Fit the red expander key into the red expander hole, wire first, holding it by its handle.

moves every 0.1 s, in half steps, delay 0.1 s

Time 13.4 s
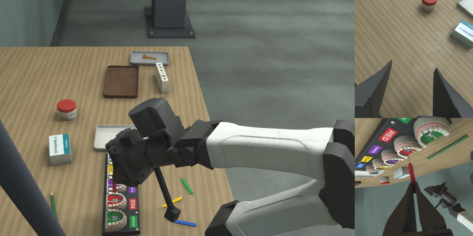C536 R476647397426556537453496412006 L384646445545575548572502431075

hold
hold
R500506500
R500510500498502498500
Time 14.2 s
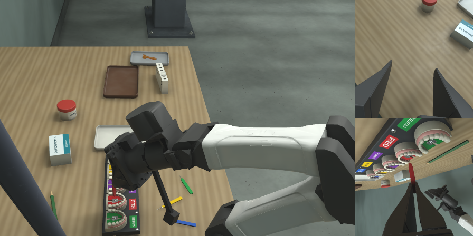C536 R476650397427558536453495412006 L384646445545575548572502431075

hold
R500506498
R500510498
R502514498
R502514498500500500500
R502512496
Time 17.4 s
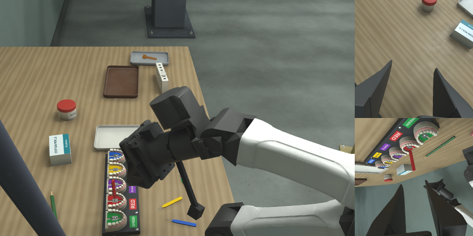C536 R487638391427559536452495412039 L384646445545575548572502431075

hold
hold
hold
hold
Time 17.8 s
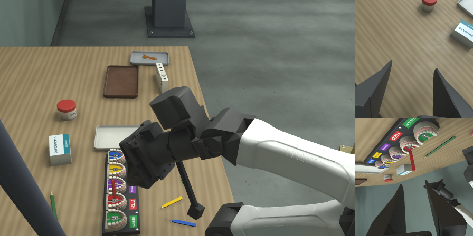C536 R487638391427559536452495412039 L384646445545575548572502431075

done
